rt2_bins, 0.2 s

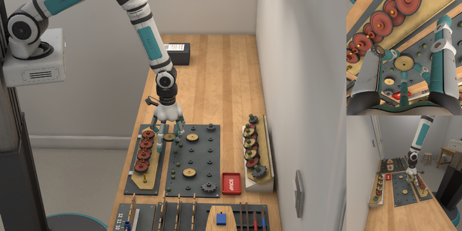R 518 -135 73, 0 0 -100, 97 -25 0, 45, tips 0 -30 145, 98 -32 141, 18 24 145, -18 25 146, -90 -29 145. Base. Camera 293 -1779 1173, 12 84 -52, 99 -17 -4

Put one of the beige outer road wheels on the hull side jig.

0 99 151 128 128 128 128 207 128 128 128 128 128 128 128 128 128 128 128 128 128 128 128 128 128 128
